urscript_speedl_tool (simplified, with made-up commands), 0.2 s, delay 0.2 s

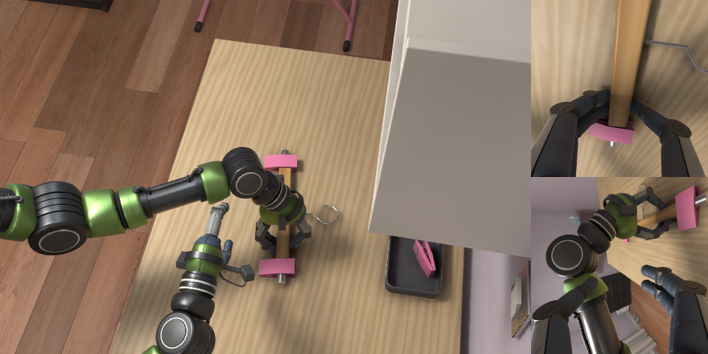R -94 1108 651, 19 46 87, -8 89 -45, 60, tips 0 -39 145, 12 38 147, -12 38 147. L 17 1287 719, 0 99 -10, 100 -1 -3, 23, tips 0 21 145, 12 -19 146, -12 -19 146. Base. Camera 1308, -1 82 57, 100 1 0

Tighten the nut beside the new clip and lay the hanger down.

right: speedl(in_tool([0.000, 0.000, 0.000, 0.00, 0.00, 0.00]), a=5)
right: rq_move(134)
right: set_thumb([0.000, 0.000, 0.000])
right: set_index([0.000, 0.000, 0.000])
right: set_middle([0.000, 0.000, 0.000])
left: speedl(in_tool([-0.007, 0.001, -0.081, 0.00, 0.00, 0.00]), a=5)
left: rq_move(188)
left: set_thumb([0.000, 0.019, 0.001])
left: set_index([0.000, -0.018, 0.001])
left: set_middle([0.000, -0.018, 0.001])
set_base([0.000, 0.000, 0.00])
